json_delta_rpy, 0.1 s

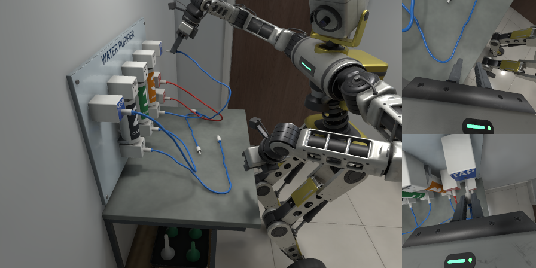R 555 -239 299, 51 -8 -86, -16 -99 0, 13. L 337 254 96, 11 -55 -83, -98 -20 0, 30. Base. Camera 556 849 616, -9 -83 -55, -100 10 1

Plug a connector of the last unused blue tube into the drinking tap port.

{"right": {"position": {"x": 5.8, "y": -1.2, "z": -0.1}, "grip": 0.00}}
